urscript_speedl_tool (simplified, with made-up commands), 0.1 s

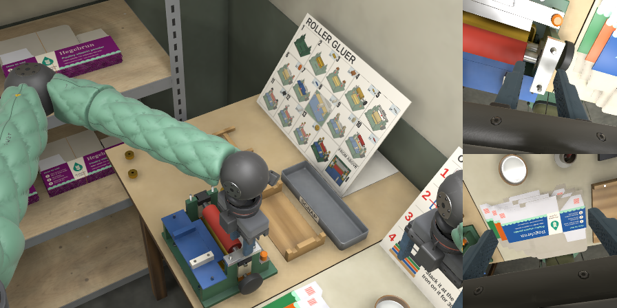R 335 800 476, 0 100 0, 49 0 -87, 110. L 33 954 654, 0 100 0, 56 0 -83, 36. Base. Camera 1103, 1 73 69, 100 -1 0

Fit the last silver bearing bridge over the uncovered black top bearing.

right: speedl(in_tool([-0.002, -0.004, -0.002, 0.00, 0.00, 0.00]), a=5)
right: rq_move(0)
left: speedl(in_tool([0.071, -0.204, -0.036, -0.01, 0.00, -0.88]), a=5)
left: rq_move(164)
set_base([0.000, 0.000, 0.00])
